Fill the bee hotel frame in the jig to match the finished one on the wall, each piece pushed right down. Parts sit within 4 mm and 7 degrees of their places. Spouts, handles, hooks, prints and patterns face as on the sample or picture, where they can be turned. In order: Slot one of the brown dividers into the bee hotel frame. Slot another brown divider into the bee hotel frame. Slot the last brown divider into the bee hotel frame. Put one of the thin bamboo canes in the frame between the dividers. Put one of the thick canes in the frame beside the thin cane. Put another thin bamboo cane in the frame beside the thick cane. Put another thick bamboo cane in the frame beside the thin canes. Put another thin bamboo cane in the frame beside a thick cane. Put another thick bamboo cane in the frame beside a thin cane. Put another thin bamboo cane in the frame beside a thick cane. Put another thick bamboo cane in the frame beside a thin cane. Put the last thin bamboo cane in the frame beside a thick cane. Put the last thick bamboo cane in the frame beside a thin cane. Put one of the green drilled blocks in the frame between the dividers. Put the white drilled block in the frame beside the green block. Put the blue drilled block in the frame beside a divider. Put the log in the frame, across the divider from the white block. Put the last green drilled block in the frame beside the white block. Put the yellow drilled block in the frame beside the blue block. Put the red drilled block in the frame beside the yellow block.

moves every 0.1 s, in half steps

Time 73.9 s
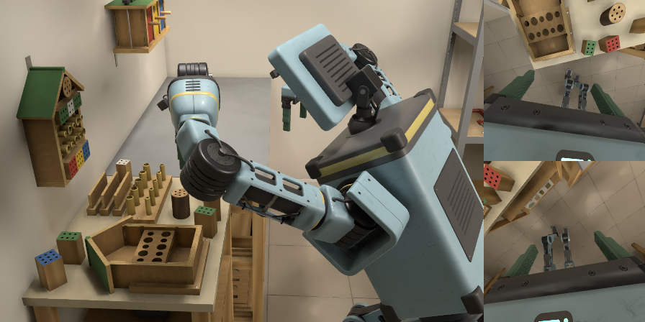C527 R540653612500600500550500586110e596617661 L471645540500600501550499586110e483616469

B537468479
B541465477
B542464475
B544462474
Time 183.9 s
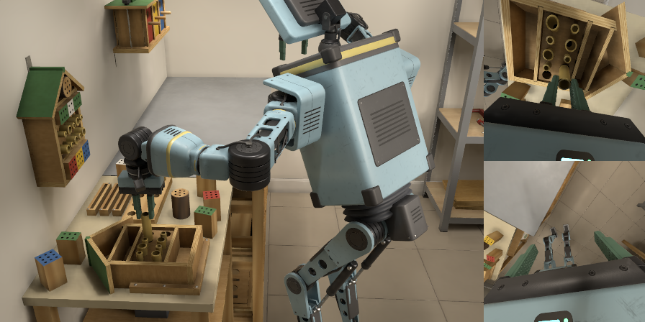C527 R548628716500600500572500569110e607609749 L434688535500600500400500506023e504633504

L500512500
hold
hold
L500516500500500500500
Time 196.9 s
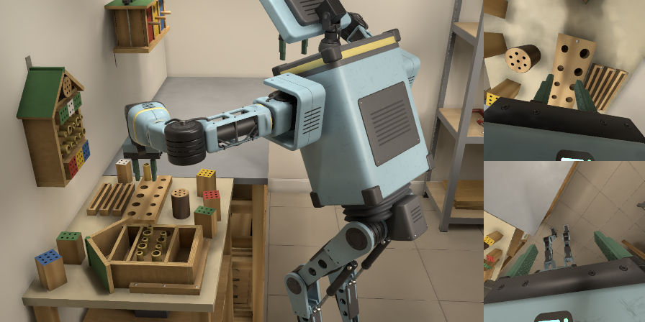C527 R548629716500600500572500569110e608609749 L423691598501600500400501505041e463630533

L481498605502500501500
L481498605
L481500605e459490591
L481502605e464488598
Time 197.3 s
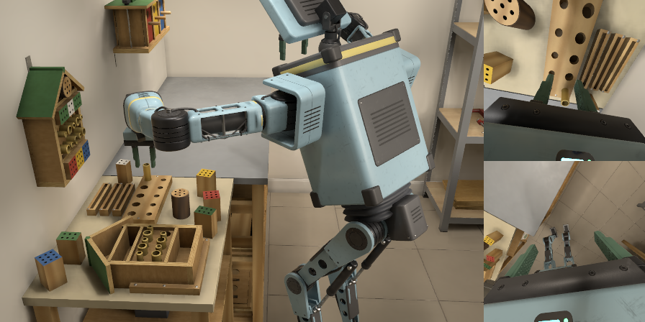C527 R548629716500600500572500569110e608608749 L419691618501600500400501505041e452629552

L480506601
L483514588
L488520561
L495522530
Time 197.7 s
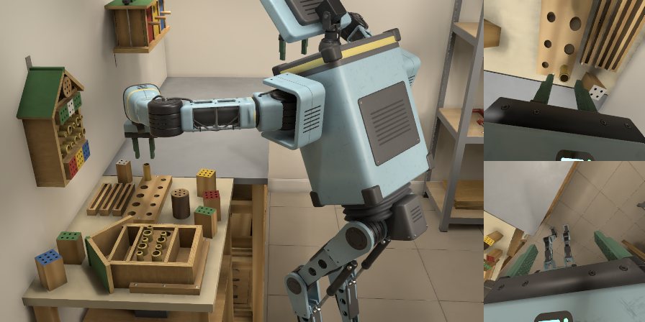C527 R548629716500600500572500569110e608608749 L415693638501600500400501505041e447629570

L498516509
L500506500
L500502500
L500502500
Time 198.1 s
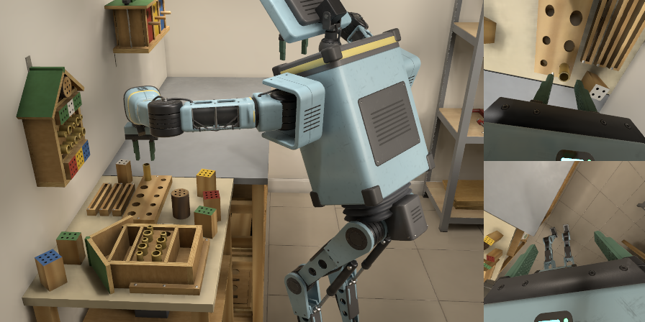C527 R548628716500600500572500569110e608608749 L414696640500600500400500505041e447630572

hold
hold
L501508498
L501516498
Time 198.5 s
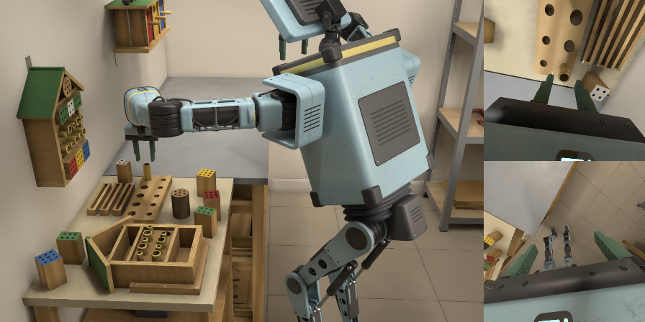C527 R548629716500600500572500569110e608608749 L414697640500600500400500505041e447631571

L501526498
L500530500
L500526500
L500518500
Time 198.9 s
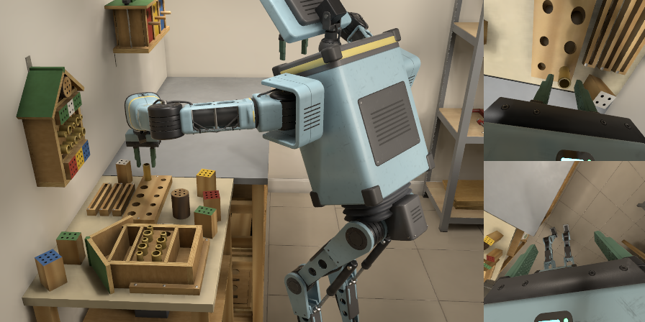C527 R548629716500600500572500569110e608608749 L414702640500600500400500505041e447633572

hold
hold
L500500500500500500460
hold
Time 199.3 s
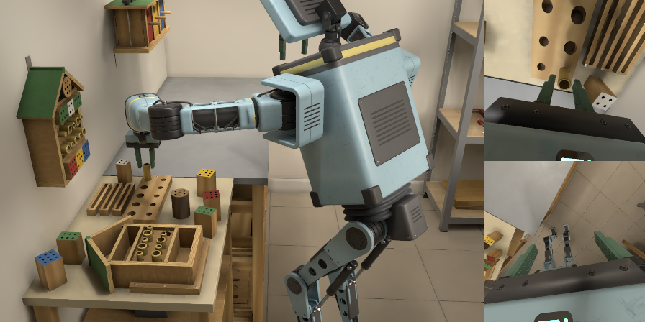C527 R548629716500600500572500569110e608608749 L414703640500600500400500505027e447633572

hold
hold
L500498500
L500486500
L500468500
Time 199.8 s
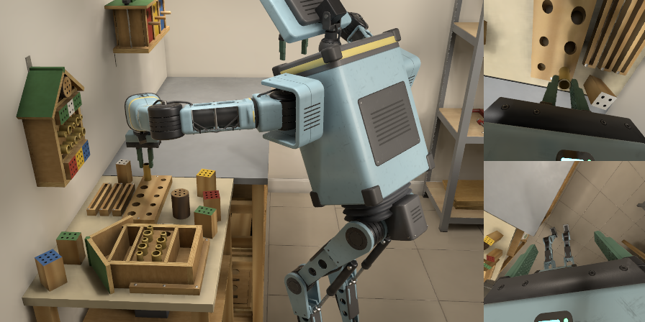C527 R547629716500600500572500569110e608608749 L414702640500600500400500505023e447633572

L501440496
L503418490
L510410467
L517418441
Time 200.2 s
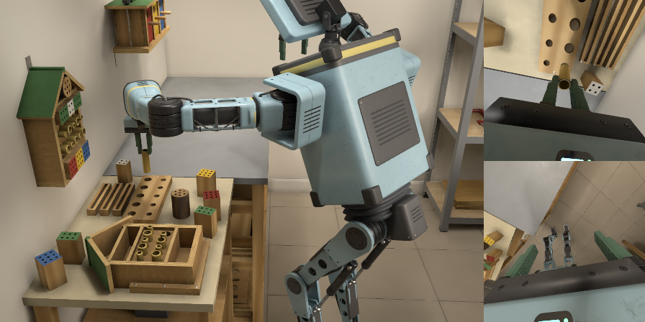C527 R548629716500600500572500569110e608608749 L415688638500600501400500505023e448628567

L522436419
L527456407
L530472400
L530480397
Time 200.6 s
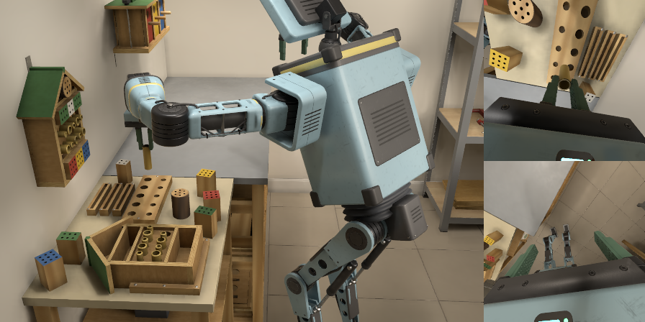C527 R548629716500600500572500569110e608608749 L421675618500600501400500505023e454627548

L532488395
L532494395500498500500
L532498395
Re499500502 L532500395e568524421
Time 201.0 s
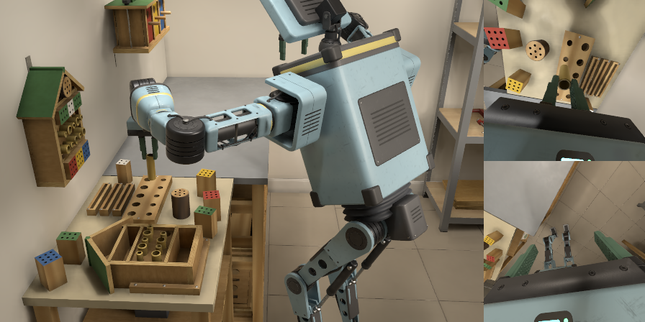C527 R548629716500600500572500569110e608608749 L428674595499600501400499505023e466629528

L531500393e572530428
L532500395e577530434
L530500394e580526440
Re498498499 L530500394e585514444
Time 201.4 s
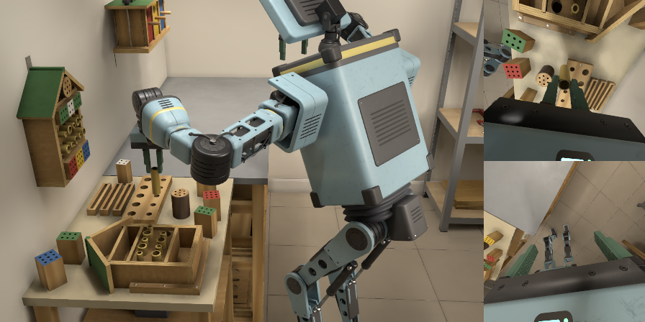C527 R548628716500600500572500569110e608608749 L435674575500600501400500505023e483636514

L532502395e592490447
L532502395500500497500e594468452
L530508400e592468460
L526516411500500500500e579486473
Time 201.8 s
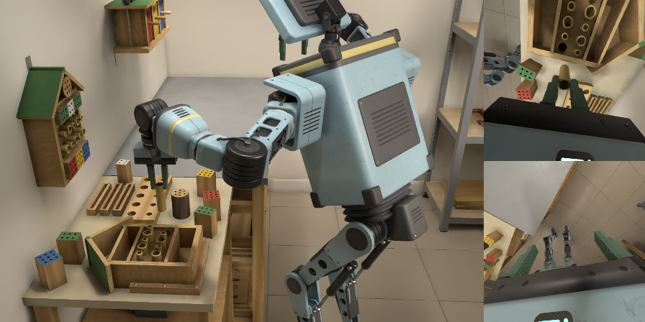C527 R548629716500600500572500569110e607609749 L443675550501600501400501505023e503631504

L517524441
L508528472
L502520491
hold
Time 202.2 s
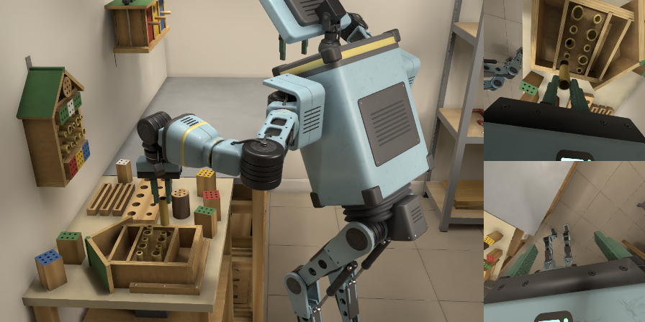C527 R548628716500600500572500569110e607609749 L445680542500600502400500505023e511631502

L500502500
hold
hold
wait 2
L500512500
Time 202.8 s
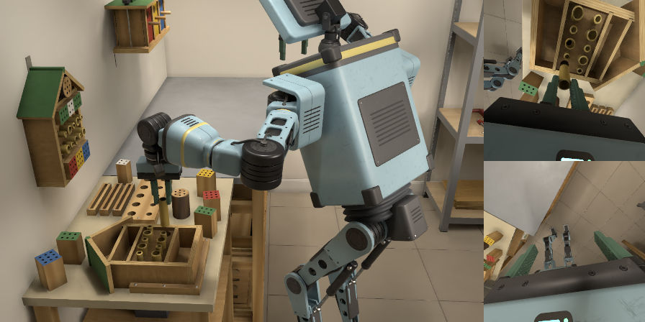C527 R548629716500600500572500569110e607609749 L445680542500600501400500505023e511631502

L501524498
L501532498498502499500
L501536498e500508500
L500532500e500512500
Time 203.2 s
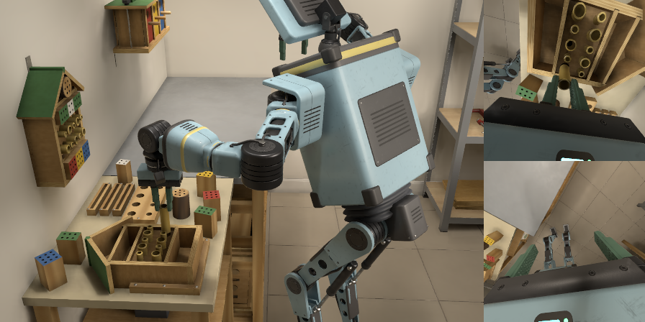C527 R548629716500600500572500569110e607609749 L445686542501600501400501506023e511632502

L498522499
L500512500
hold
hold
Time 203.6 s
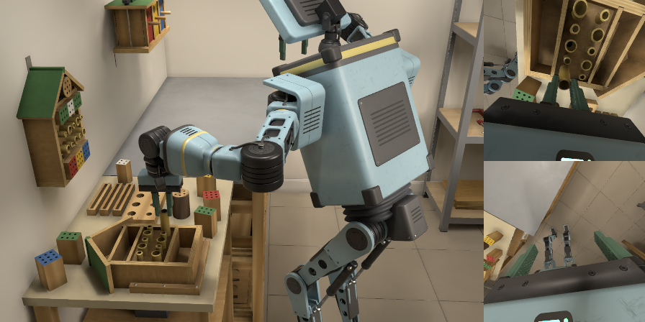C527 R548629716500600500572500569110e607609749 L445690542500600501400500505023e511633502

L501502498500500500500
L501504498
L500516500
L500530500
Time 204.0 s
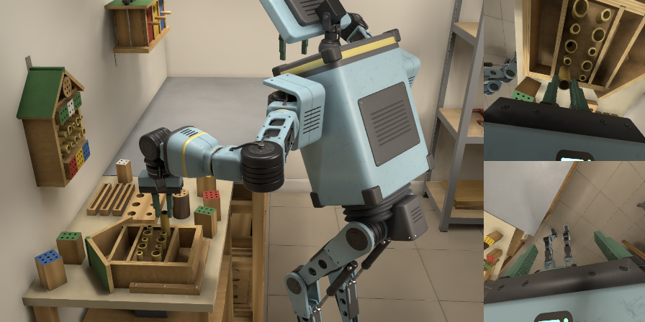C527 R548629716500600500572500569110e607609749 L445692542500600501400500505023e511633502

L500550500
L500564500e497512500
L501556498
L501538498
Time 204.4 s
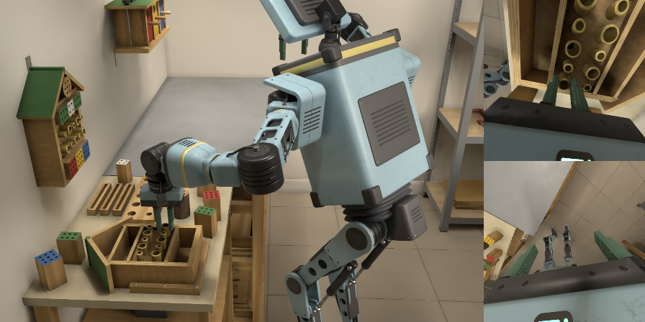C527 R548628716500600500572500569110e607609749 L445701542500600501400500505023e510634502

hold
L503508500
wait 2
L502506501
L502502501498500499510
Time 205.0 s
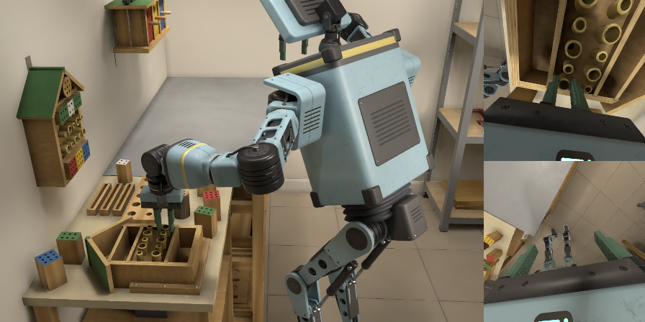C527 R548629716500600500572500569110e607609749 L445703542500600501400500505023e510634502

L502502501498500499507
L500500500
hold
L500496500
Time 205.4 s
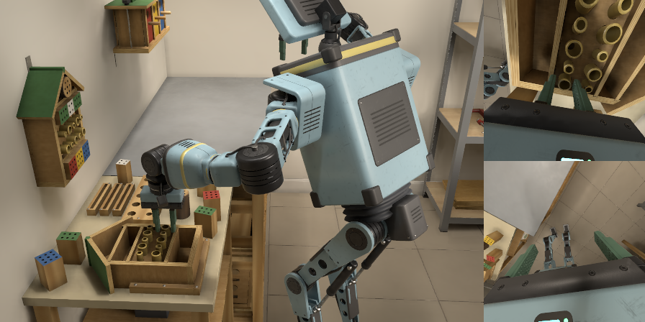C527 R548629716500600500572500569110e607609749 L445703542500600500400500505033e509634502

L500486500
L497472500503498500500
L487458500504490501500
L476452498506480500525e493506502
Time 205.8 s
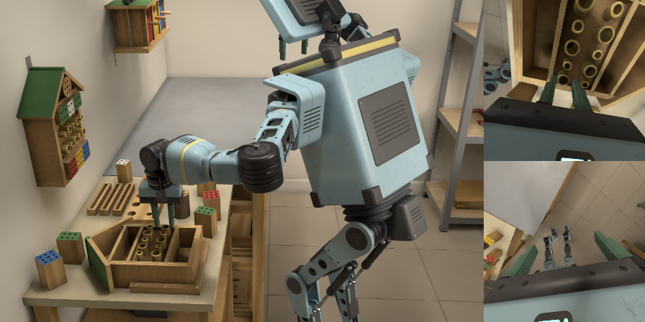C527 R548628716500600500572500569110e607609749 L445699542500600501400500504030e510633502

L467466498508472499500
L459486499511468502500
L456496496511466502500
L456498496511464502500
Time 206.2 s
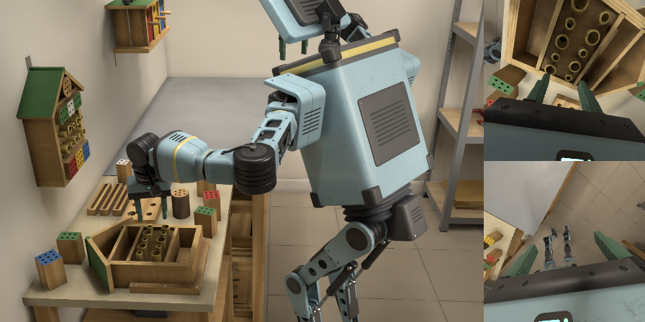C527 R548628716500600500572500569110e607609749 L436692541499600509402500479055e506635503

L456498496512464505500
L456500496510464506500e485510505
L454500498510466506500e488514505
L453500497510466506500e488510505
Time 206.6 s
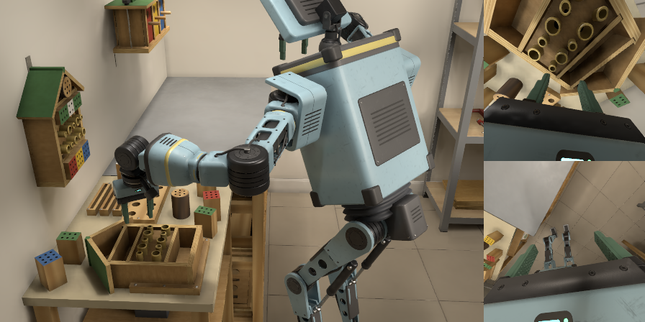C527 R548628716500600500572500569110e608608749 L427692540493598516410500457055e502636504

L454500495510464506500e488506505
L454496495509466508500e488508505
L454498495509466508500
L454498495508466509500
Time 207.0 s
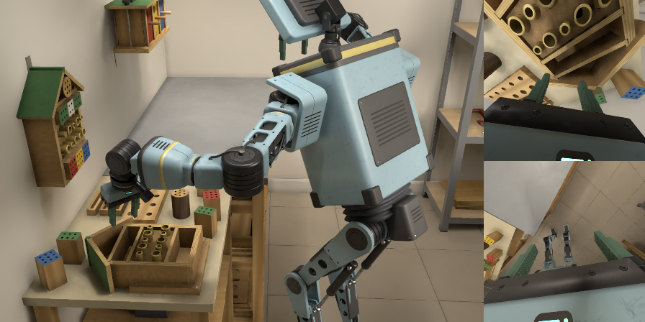C527 R548629716500600500572500569110e607609749 L416692539482596520426501432055e499638505

L453498494508464509500
L453498494507464511500
L454498492507466511500
L454498492505466510500e485504505
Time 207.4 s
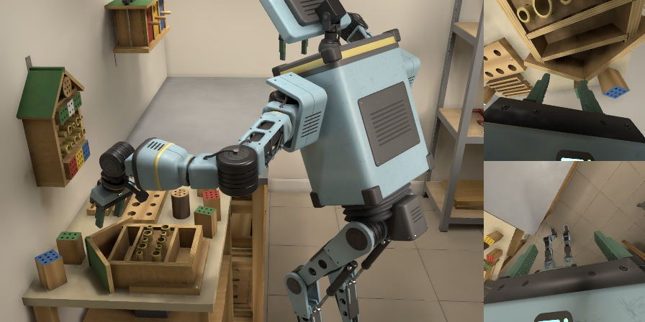C527 R548629716500600500572500569110e607609749 L406691538470594519447500415055e496638507

L453498494504466511500e484504507
Re502502501 L454498492504466511500e485504508
L454498492505464512500
L452498491504464514500
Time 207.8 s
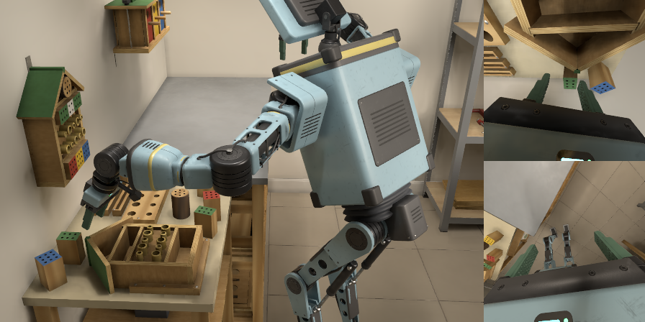C527 R548628716500600500572500569110e607609749 L395691536459590513471501404055e492638509

L452506491501468511500
L453510494501470511500
L463520494501480508500
L474522496500490503500
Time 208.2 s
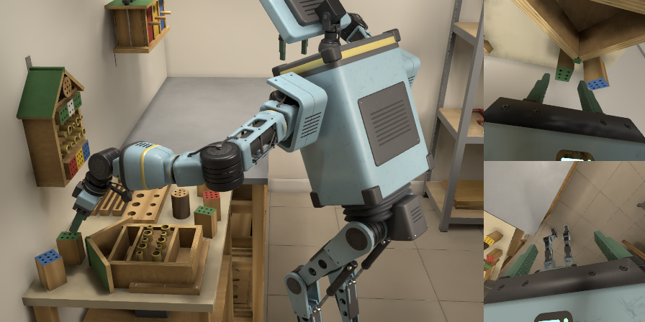C527 R547629716500600500572500569110e607609749 L386693534450587504492500400055e487637511

L487516500
L496508502
hold
L500500500
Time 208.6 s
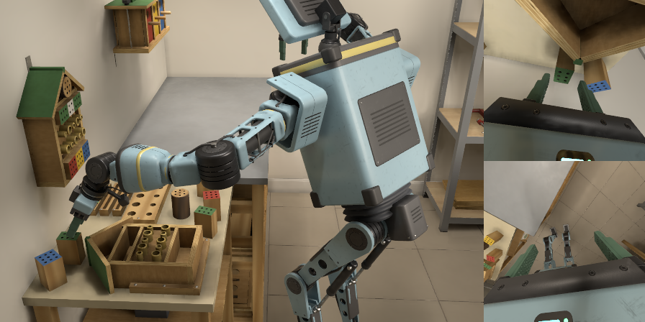C527 R548629716500600500572500569110e607609749 L384696534450587504493500400055e485637513

hold
hold
L493510502
L488522505
L482528506e483506514
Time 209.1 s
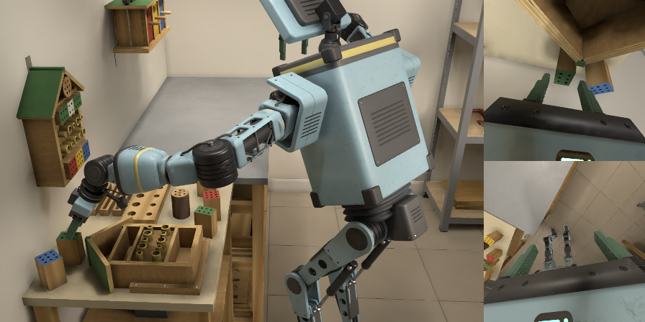C527 R548629716500600500572500569110e607609749 L382699535451587504493500400055e483637514

L483530504499502502500
L485524503
L490520499500500500500
hold
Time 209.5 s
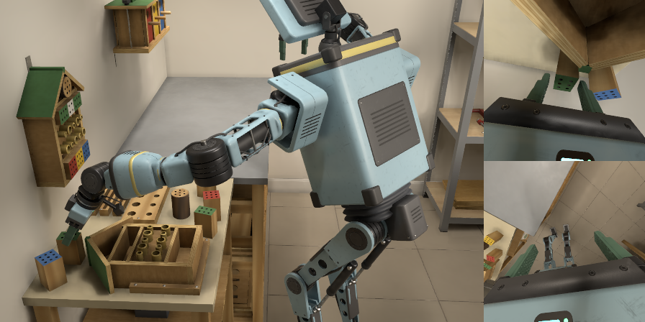C527 R548629716500600500572500569110e607609749 L379703535450587504492500400055e480637516

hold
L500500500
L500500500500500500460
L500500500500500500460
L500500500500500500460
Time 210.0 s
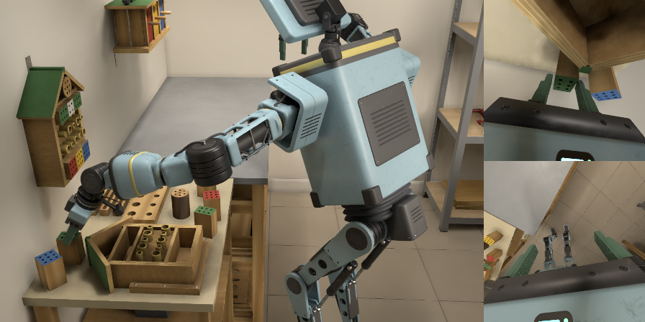C527 R548629716500600500572500569110e607609749 L379704535450587504493500400045e480637516

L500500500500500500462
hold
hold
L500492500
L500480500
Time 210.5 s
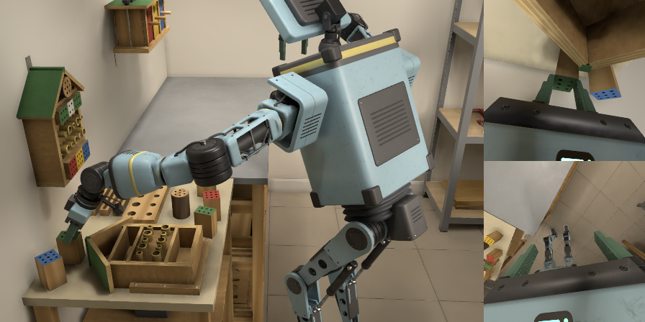C527 R548629716500600500572500569110e607609749 L379703535450587504493500400038e480637516

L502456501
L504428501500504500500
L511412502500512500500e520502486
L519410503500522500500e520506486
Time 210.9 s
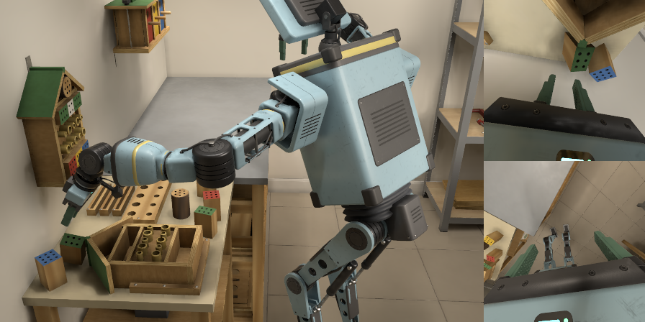C527 R548629716500600500572500569110e607609749 L381687536450586507486500401027e483637514

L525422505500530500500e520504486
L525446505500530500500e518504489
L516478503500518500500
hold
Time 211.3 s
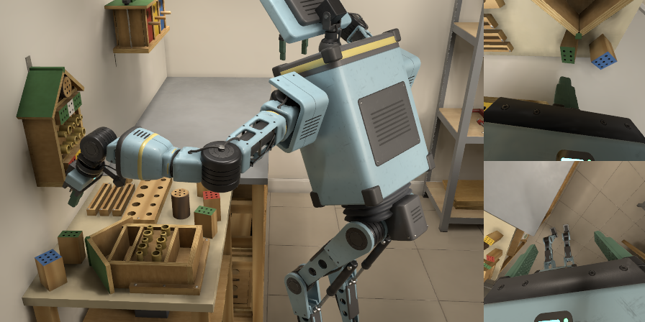C527 R548628716500600500572500569110e607609749 L385677536452586515470500405000e487638512

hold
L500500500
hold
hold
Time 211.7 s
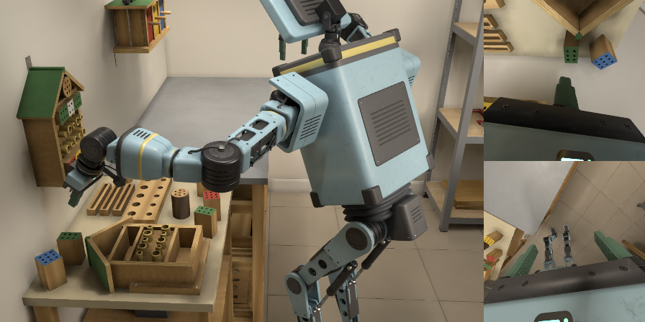C527 R548629716500600500572500569110e607609749 L385677536452586515470500405000e487638512

L498508499500496500540
L498518499500492500540
L498530496500488500540
L498540493500484500540
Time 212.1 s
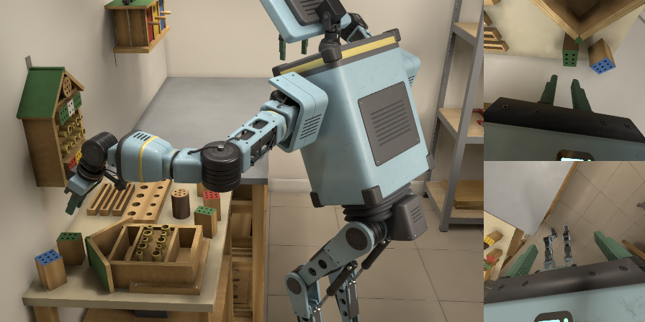C527 R548629716500600500572500569110e607609749 L385681536451586512475500403028e487638512

L497544495500482500527
L497544495500480500500
L497544495500480500500e493504505
L498542493500482500500e493508505
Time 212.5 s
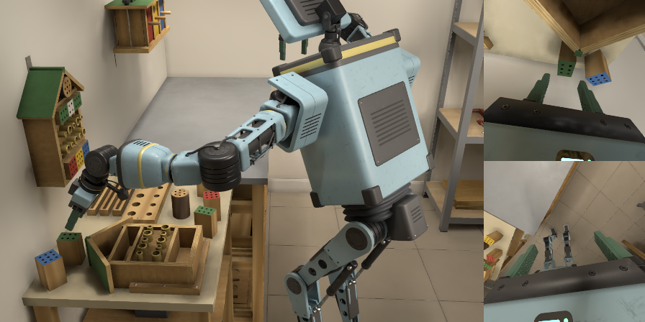C527 R548629716500600500572500569110e607609749 L384690535450587505489500401055e486638512

L498532496500486500500
L500520497500492500500
L500510500500496500500
hold
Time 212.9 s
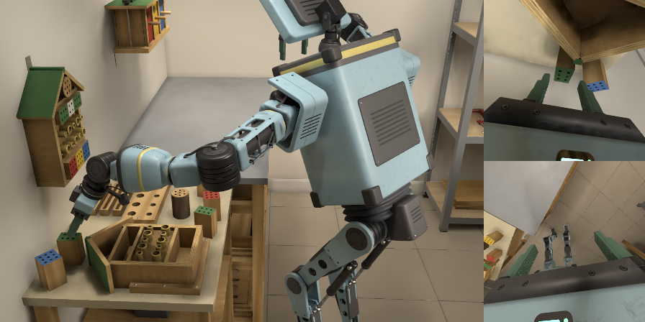C527 R548628716500600500572500569110e607609749 L384696534450587502497500400055e485638513

L500500500
hold
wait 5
L495512503
L488522505
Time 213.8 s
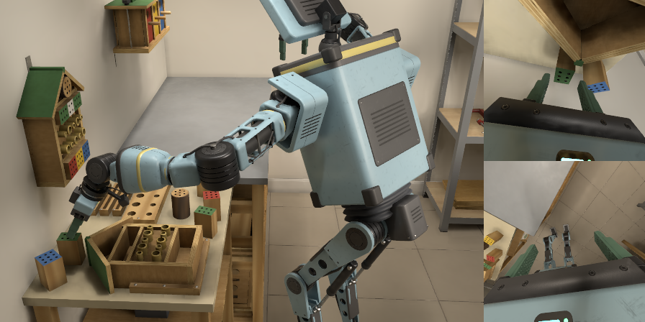C527 R548628716500600500572500569110e607609749 L384696534450587502497500400055e485638513

L483528504
L485528503
L487524502
L489518501
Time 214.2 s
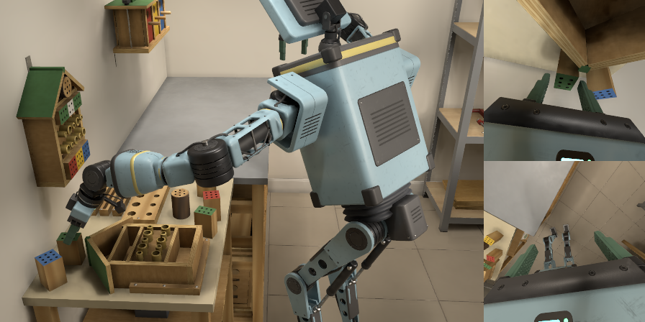C527 R548629716500600500572500569110e607609749 L380703535450587502497500400055e481637516

hold
hold
hold
L500502500500500500460
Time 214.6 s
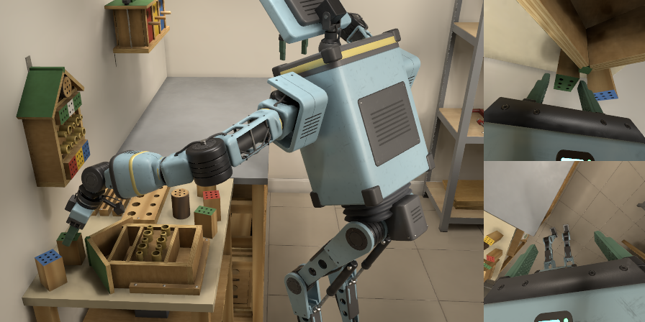C527 R548629716500600500572500569110e607609749 L380703535450587502497500400053e480637516

L500502500500500500460
L500500500500500500460
L500500500500500500490
L500492500500500500490
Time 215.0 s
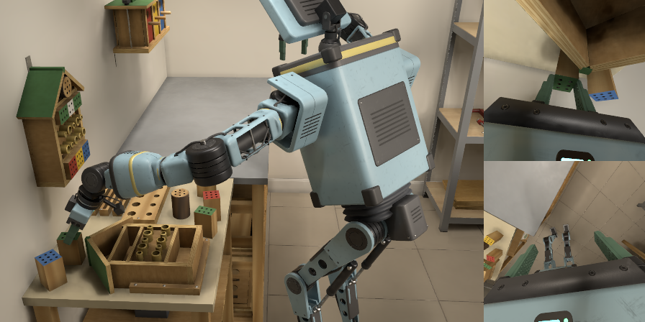C527 R548629716500600500572500569110e607609749 L380703535450587502497500400038e480637516

L500478500500500500490
L502454501
L504426501500504500500e513506490
L510410503500512500500
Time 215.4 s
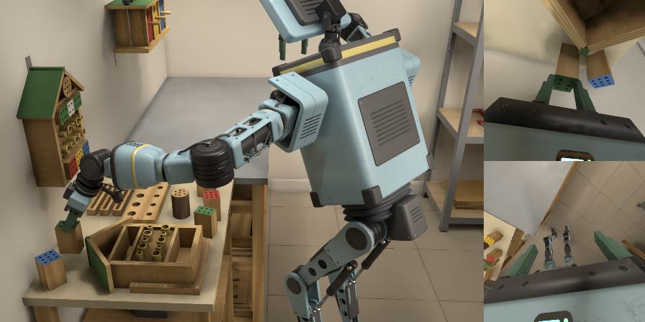C527 R547628716500600500572500569110e607609749 L380691535450587503494500400038e482637515

L519406506500524500500
L527422505500532500500
L530444505500536500500
L530464505500538500500e520512488
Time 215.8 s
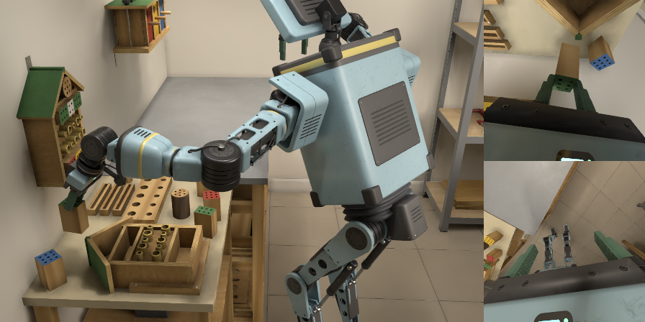C527 R548629716500600500572500569110e607609749 L386676536452586514471499404038e487637512

L532476506501538498500e515514492
L532484506501538498500e518510492
L532488506500536500500e518508492
L532494506500536500500e514506493
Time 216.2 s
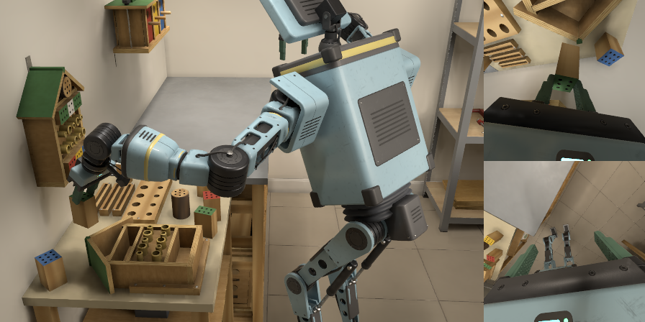C527 R548629716500600500572500569110e607609749 L393673537458586527445500416038e490640510

L533498505500538500500e510508495
L534500506500538500500e512510495
L536502504501536498500
L533500505501538498500
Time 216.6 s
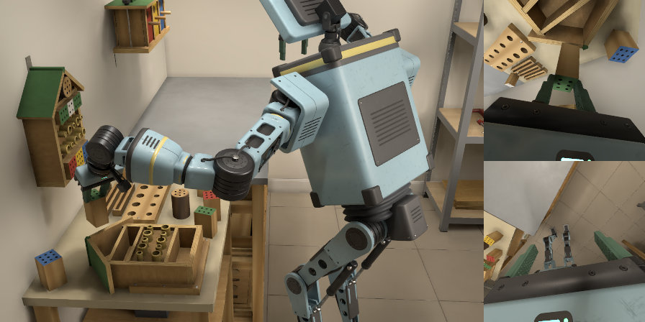C527 R548629716500600500572500569110e607609749 L401673539467586539424500435038e493642509

L533500505500538500500
L536500504500538500500
L536500504500538500500
L534500503501538498500e499506502
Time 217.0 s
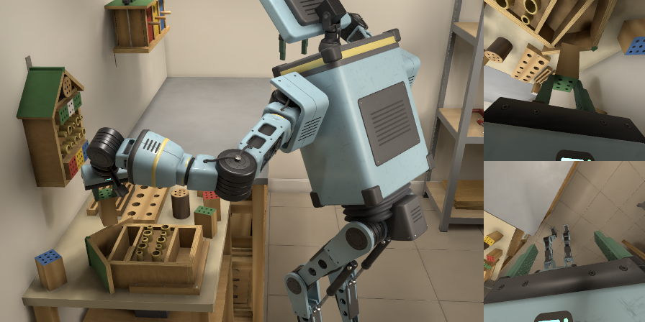C527 R548629716500600500572500569110e607609749 L408673540479586546409499459038e495642508

L536500501500538497500e500510503
L536500501498536499500
L536500501500536500500
L534504503501536498500
